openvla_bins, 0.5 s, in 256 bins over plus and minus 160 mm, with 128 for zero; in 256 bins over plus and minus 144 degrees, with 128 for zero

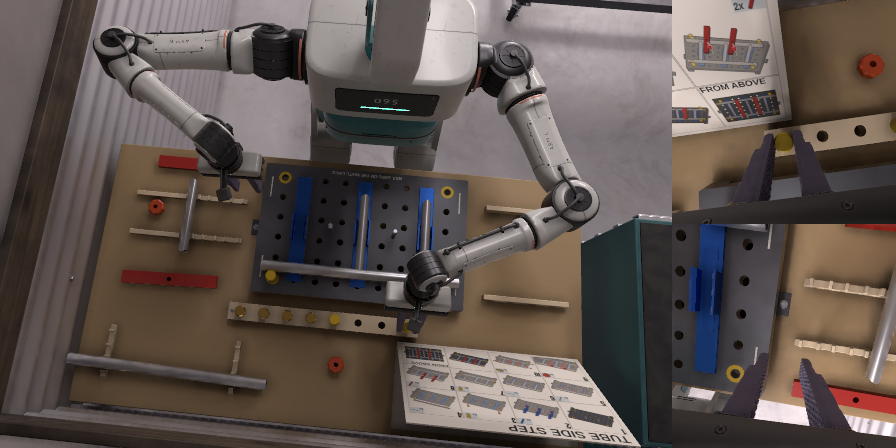R -209 -89 1257, 8 25 96, -99 -7 10, 42. L 161 230 1204, -3 56 83, -100 -10 3, 24. Base. Camera 2110, -1 -24 -97

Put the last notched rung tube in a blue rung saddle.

37 118 138 128 129 128 83 128 128 128 128 128 128 0 128 128 128
